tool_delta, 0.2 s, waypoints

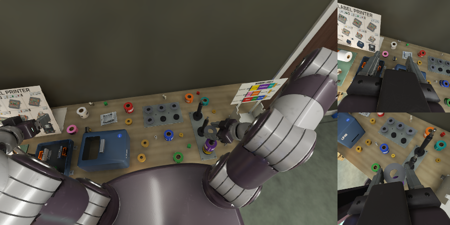R 193 678 331, -54 74 39, 59 0 81, 57. L -498 528 298, -20 61 76, 97 0 25, 72. Base. Camera 905, 0 85 53, 100 0 0

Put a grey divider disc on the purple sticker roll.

R476499486500499500495 L500500500500500500500 B500500500
